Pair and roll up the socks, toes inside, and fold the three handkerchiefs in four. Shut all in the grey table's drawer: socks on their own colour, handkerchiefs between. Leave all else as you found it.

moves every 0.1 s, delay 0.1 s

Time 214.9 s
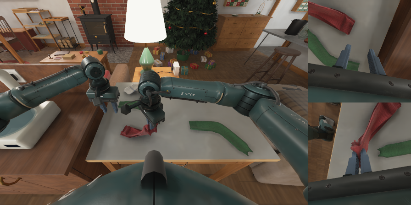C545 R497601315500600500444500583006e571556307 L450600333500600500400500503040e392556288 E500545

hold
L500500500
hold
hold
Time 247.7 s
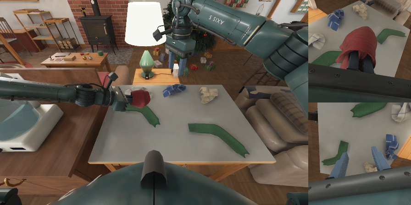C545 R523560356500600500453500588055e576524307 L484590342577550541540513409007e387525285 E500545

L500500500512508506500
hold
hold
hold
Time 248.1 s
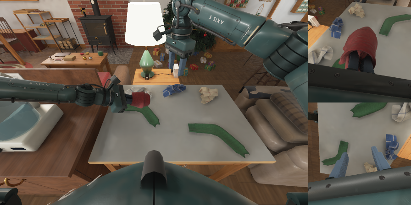C545 R523560356500600500453500588055e576524307 L484590342577549541529530409007e387525285 E500545

hold
hold
hold
hold
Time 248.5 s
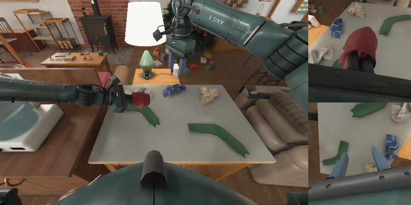C545 R523560356500600500453500588055e576524307 L484590342577549541529529409007e387525285 E500545

hold
hold
R494505496500500501515 L496504494499499500500
R489510492499499502500 L492509487497497499500
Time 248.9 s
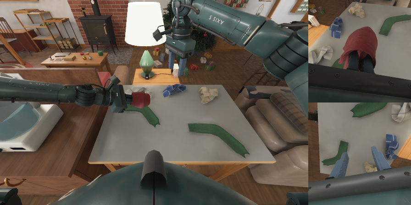C545 R522560356500600500453500588055e576525307 L484590341577549541529529409007e386526284 E500545

R485513489498499504500 L488512481496496499500
R483514488497498504500 L487514478495495499500
R482515487497498504500 L486516475495494498500
R480517485497498505500 L484517473494494498500
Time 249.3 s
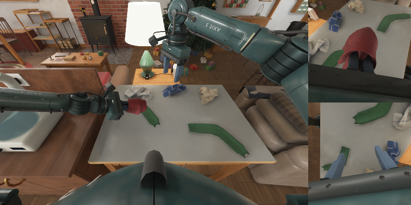C545 R517565352495600497451500587070e576528308 L480594334575551542535523409007e382529279 E500545

R479518484497498506500 L482517472494493498500
R478519484497498506500 L482518471494493498500
R477519483497498505500 L483519471494493498500
R476520483497497505500 L483520472493494498500
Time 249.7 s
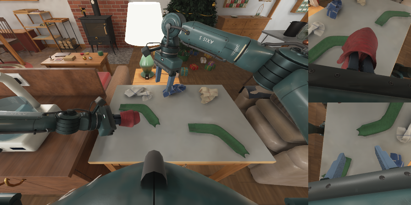C545 R508573346488599492448500586070e575533308 L472602322572552545545514412007e374536268 E500545

R476521483496497506500 L483520474494494498500
R476521483496498506500 L484519476495494498500
R477521484497498506500 L486519479495495498500
R477521484497498506500 L487519483496496498500
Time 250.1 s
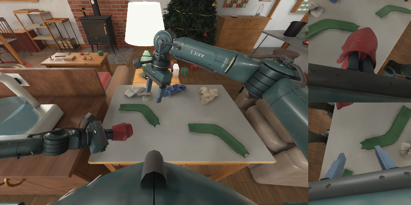C545 R496583337479597486445500583070e572542309 L465611310570554548554504416007e369544253 E500545

R478521486496498505500 L489518488497497499500
R479521487496499505500 L491517492
R481520489497499505500 L494515497499499500500
R482519489497499505500 L496515501
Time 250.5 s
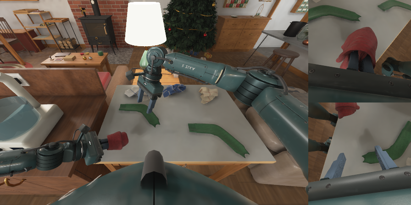C545 R488591332473594481443500582070e569548309 L461618305569555548557500418007e368547248 E500545

R483520491497500504500 L497515504
R484521492497500504500 L497514505
R484521492497500504500 L497512506
R484522493498500504500 L497512506
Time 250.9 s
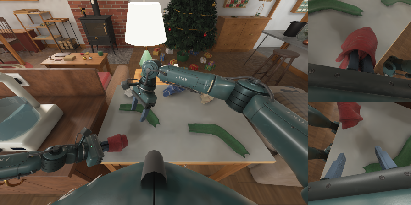C545 R480600328467591476442500582070e566554308 L459624306568555548558500418007e368551248 E500545

R484523493498500504500 L496511506
R484523493497500505500 L496509506
R485522494497500504500 L495508507
R486520494498500504500 L495508507
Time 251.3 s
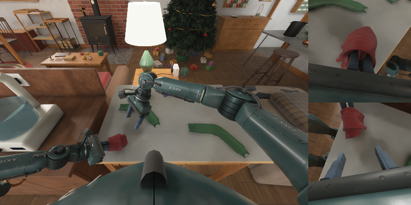C545 R473610325461588473442500582070e562561307 L458629309568555548558500418007e369555248 E500545

R487518495498500503500 L495508506
R489517495498500503500 L495507506
R491514496498500503500 L496505505
R494510498 L498503504
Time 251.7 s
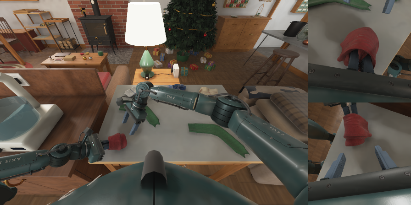C545 R467618322457585469442500582070e558567305 L455632312568555548558500418007e370558247 E500545

R496505498 L499502502
L499501501
R500500500
hold
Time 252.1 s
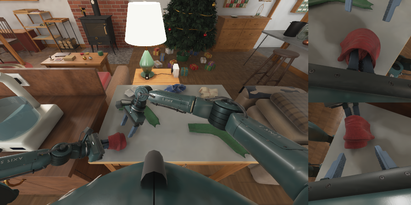C545 R465621322456584468442500582070e556569304 L455633313568555548558500418007e370559247 E500545

hold
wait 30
R498503499500500500493 L500501500
R496506497501500499500 L500502500
R494508495502500497493 L500503500
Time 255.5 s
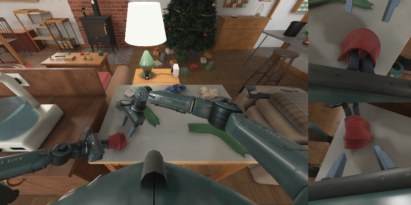C545 R465622321456584469442500582063e556569304 L455633313568555548558500418007e370560247 E500545

R494508494502500497493 L500503500
R493509493502500497493 L500503500
R494511493502500497493 L500503500
R494510495502500498493 L500503500
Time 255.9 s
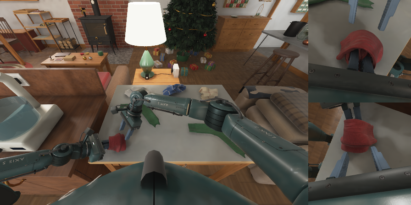C545 R462626319460587471442500582049e553569304 L455635313568555548558500418007e370561247 E500545

R495509496501500499493 L500502500
R496509497501500499493
R496509497500500499493
R496508498500500500493
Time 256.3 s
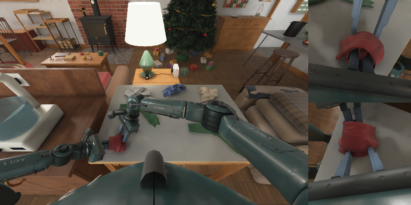C545 R460630317462588473442500582035e550571303 L455635313568555548558500418007e371561247 E500545

R497508498500500500493
R498508498500500500494
R498509498
R498508498
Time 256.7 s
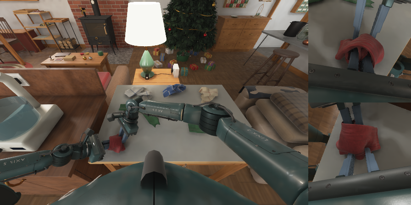C545 R459633316462588473442500582026e548572302 L455635313568555548558500418007e371561247 E500545

R498507498
R499506499
R499504499
R499502499
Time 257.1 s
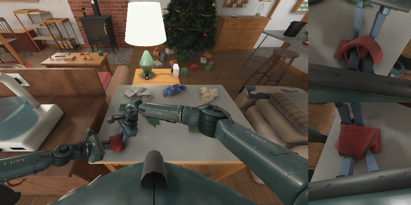C545 R458636316462588473442500582026e547573301 L455635313568555548558500418007e371561247 E500545

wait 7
R500501500
hold
hold
hold
hold
L500501500500500500506
hold
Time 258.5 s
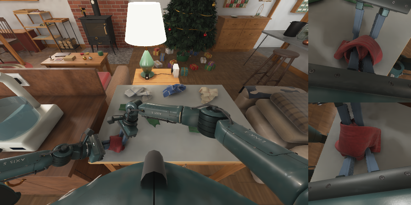C545 R458636316462588473442500582026e547574301 L455635313568555548558500418007e371561247 E500545

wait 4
L500500500
L500499500
L499499499
L497498499
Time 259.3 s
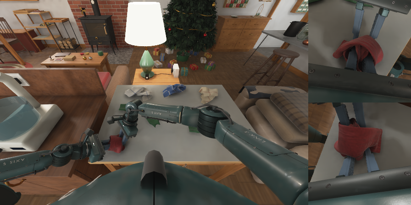C545 R458636316462588473442500582026e547574301 L455635313568555548558500418013e371561247 E500545

L496497498
L496496497
L495496497
L495496497
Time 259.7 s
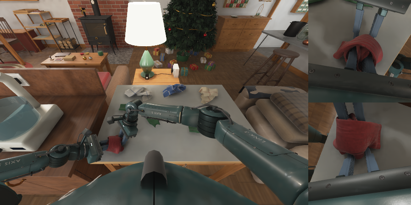C545 R458636316462588473442500582026e547574301 L453634312568555548558500418013e370560244 E500545

L495496496
L495495496
L495496496
L495496497
